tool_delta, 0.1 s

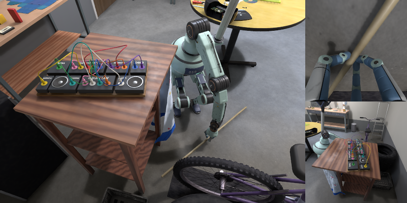R 420 1423 734, -2 100 -3, 64 -1 -77, 9, tips 0 -23 146, 3 5 145, -8 5 143. Base. Camera 1478, -4 77 63, 100 5 0

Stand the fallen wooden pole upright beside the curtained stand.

R495500483502496502491t500521490i484484486m516490489
